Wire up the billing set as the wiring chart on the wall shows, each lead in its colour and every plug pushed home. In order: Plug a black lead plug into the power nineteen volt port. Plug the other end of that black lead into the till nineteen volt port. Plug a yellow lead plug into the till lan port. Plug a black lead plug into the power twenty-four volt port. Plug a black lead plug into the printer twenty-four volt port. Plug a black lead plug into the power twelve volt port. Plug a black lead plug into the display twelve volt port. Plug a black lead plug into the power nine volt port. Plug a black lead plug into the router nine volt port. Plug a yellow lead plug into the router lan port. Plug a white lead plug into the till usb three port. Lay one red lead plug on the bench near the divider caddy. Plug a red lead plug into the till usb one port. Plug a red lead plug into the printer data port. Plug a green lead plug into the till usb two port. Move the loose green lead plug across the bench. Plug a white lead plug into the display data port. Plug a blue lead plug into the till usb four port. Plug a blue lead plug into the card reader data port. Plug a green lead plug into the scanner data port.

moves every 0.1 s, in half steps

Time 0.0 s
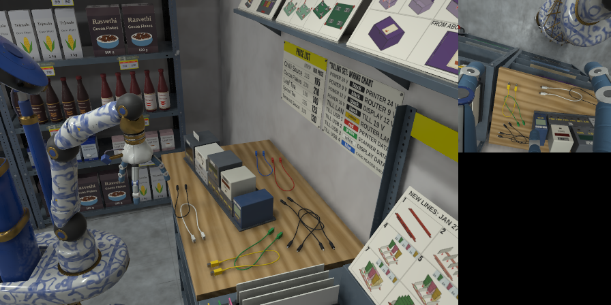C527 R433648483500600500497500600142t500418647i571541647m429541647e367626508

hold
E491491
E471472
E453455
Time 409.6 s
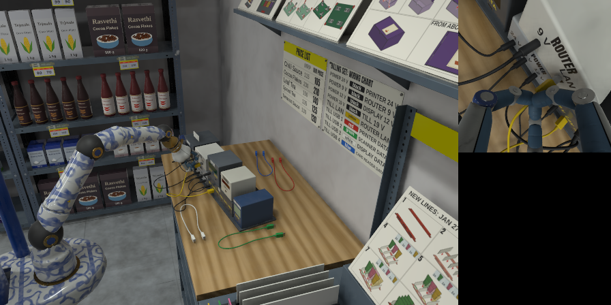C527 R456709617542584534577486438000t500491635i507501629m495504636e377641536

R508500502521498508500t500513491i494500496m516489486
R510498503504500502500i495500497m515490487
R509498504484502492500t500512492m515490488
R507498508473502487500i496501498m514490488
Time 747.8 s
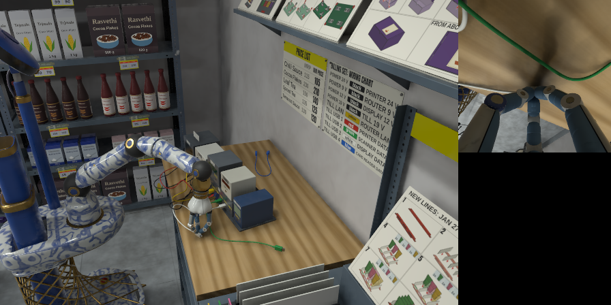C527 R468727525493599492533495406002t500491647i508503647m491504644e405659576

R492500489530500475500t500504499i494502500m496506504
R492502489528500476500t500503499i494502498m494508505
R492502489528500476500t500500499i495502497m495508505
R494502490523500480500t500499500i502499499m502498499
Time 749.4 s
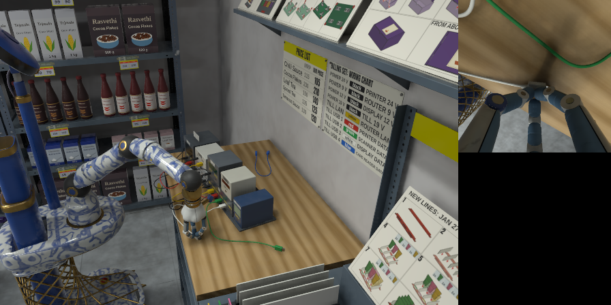C527 R465728521498600508532508406003t500491647i506504646m489507646e403657567

Ri500499500
Rt500496500i499499496m503498496
R500510500496500503500t500476497i497498486m508495486
R500518500491500505500t500471494
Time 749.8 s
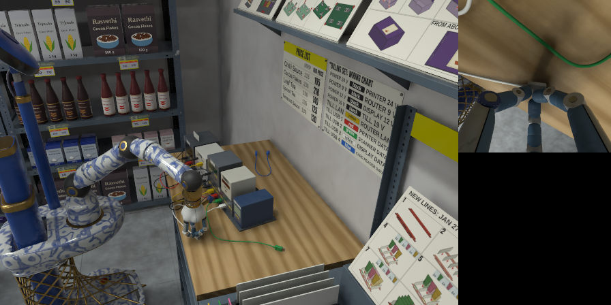C527 R465729521497600506532507406007t500479645i505501639m493503638e403657567

R501520503492500503500
R499514502i498501496m503499496
R498506499t500500495
R500504500t500503494
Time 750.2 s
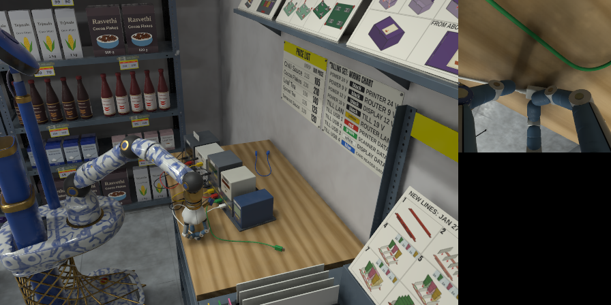C527 R465731521496600503532504405017t500464639i506501633m494502633e404658569

Rt500504493
Rt500504495
Rt500504497
Rt500504499
hold
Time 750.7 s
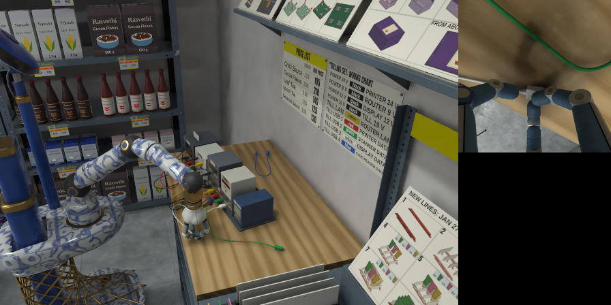C527 R465731521496600503532504405013t500470633i506501633m494502633e404658569

hold
Rt500501500
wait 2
Rt500496501i497501498m502500498
Rt500499501i494499496m506498496
Rt500499500i498501500m502500500
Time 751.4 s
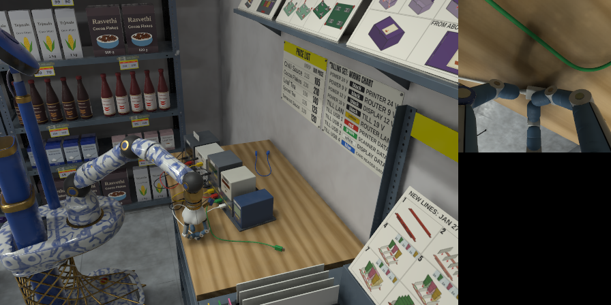C527 R465731521496600503532504405013t500470633i506500633m494502633e404658569

Rt500502499m502500500
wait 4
Rt500497502i497501498m502499498
Rt500500501i494499495m505497495
Rt500503499i491497493m509496493
Rt500505498i490497493m509496493
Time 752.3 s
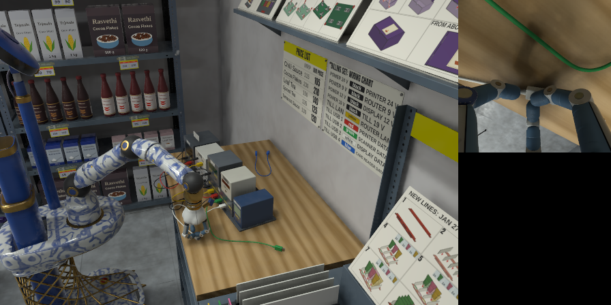C527 R465732521496600503532504405011t500472633i506499631m494501632e404658569

hold
Ri492499494
Rm508498495
Ri493500495m507498495
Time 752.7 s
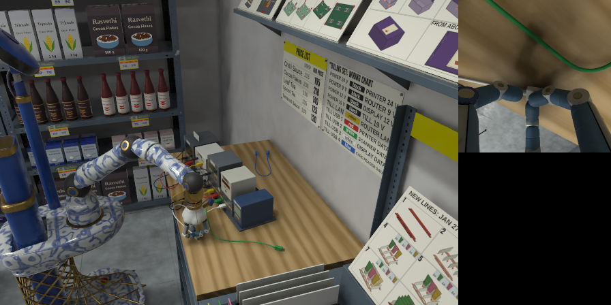C527 R465732521496600503532504405009t500474632i505497630m494500631e404658569

hold
Ri494500495m506498495
hold
Rm506499495
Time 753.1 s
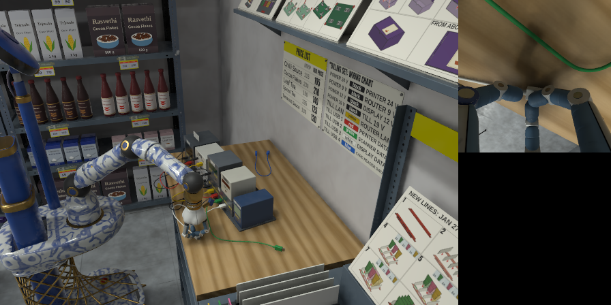C527 R465732521496600503532504405009t500474632i505497630m494499630e404658569

Ri494500496m505499495
Ri495500496m505499496
Rm505499496
Rm505499496
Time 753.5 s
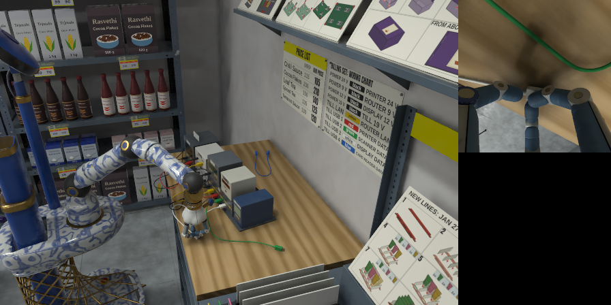C527 R465732521496600503532504405009t500474632i505497629m494499629e404658569

Ri496500497
Rm504499497
hold
Ri497499497m503498497
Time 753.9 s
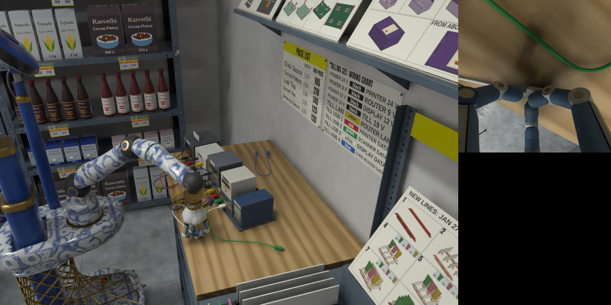C527 R465732521496600503532504405010t500474632i505496628m494499629e404658569

R499500502i500501498m500500498
R496500505498500499500t500502501i508506502m491505502
R496500505t500503501i517512505m483510504
R495500502498500499500t500503501i517513505m484512504
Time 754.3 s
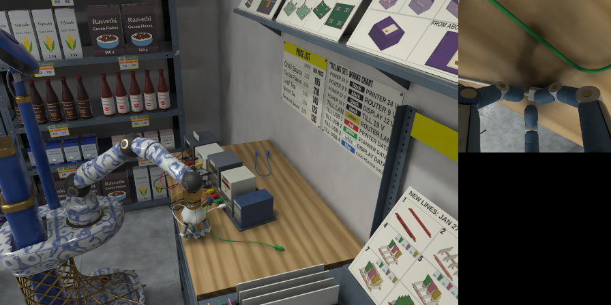C527 R464732522497600502532503405022t500477633i516503631m483504631e403657571

R496500500499500497500t500502500i511509503m491509502
R496500500
R496502500498500499500i502503502m501501501
R496502500498500499500i500503502
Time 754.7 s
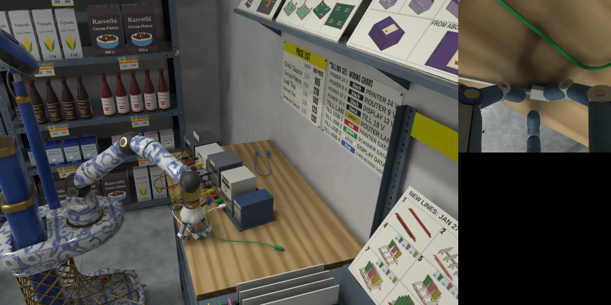C527 R463732522498600502532502405031t500478632i522509632m478511633e402655572

R494502499498500499500i498503502m502500500
R494502499498500499500i497504502
R494502499498500499500i497503502
R494502499498500499500i497503502m501500500
